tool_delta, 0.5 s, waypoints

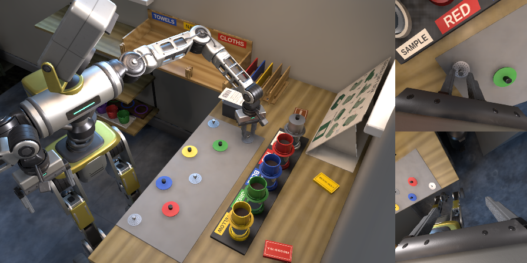R -402 860 593, 0 100 0, -72 0 -70, 110. L 187 1160 1092, 0 100 0, -96 0 -27, 28. Base. Camera 1209, -1 73 69, 100 2 0

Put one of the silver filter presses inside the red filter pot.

R500500500 L500500518500500500496 B500500500
